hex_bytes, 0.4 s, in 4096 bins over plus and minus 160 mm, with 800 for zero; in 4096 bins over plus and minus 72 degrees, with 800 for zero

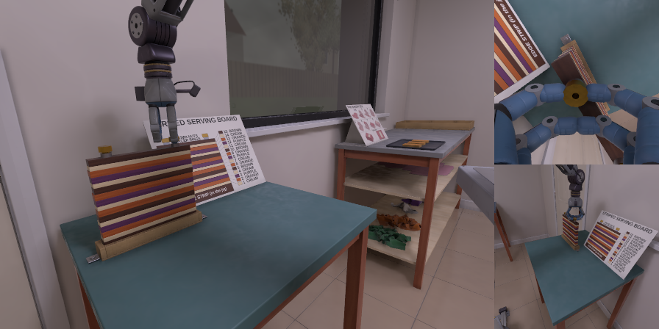R -196 77 577, 1 100 0, 29 -1 -96, 17, tips 19 -17 129, 18 16 129, -18 6 124, -18 -6 124. Base. Camera 1132, -1 23 97, 100 4 0

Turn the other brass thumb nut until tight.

82F75B8067FA7F8C6CFD87F68367F98007CC7F38007E481880081B80E800800800
